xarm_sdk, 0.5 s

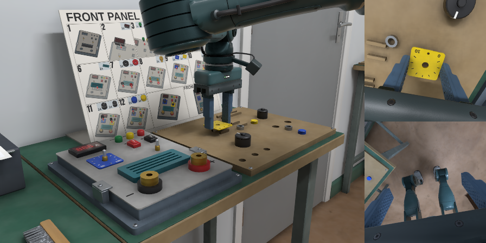R 412 -63 270, 0 0 -100, 0 -100 0, 110. L 408 389 29, 0 0 -100, -56 83 -1, 49. Base. Camera -338 581 269, 94 -14 -30, -15 -99 -1
right.set_servo_cartesian([412.2, -62.7, 269.7, -180.0, 0.0, 0.0])
right.set_gripper_position(850)
left.set_servo_cartesian([408.2, 389.3, 28.5, -179.7, 0.0, -146.2])
left.set_gripper_position(377)
base.move(0.0, 0.0, 0.0)

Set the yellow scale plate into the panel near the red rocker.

right.set_servo_cartesian([411.8, -62.7, 270.0, -180.0, 0.0, 0.0])
left.set_servo_cartesian([338.5, 469.1, 61.2, -180.0, -0.2, -146.2])
left.set_gripper_position(301)
base.move(-0.1, -0.1, 0.0)
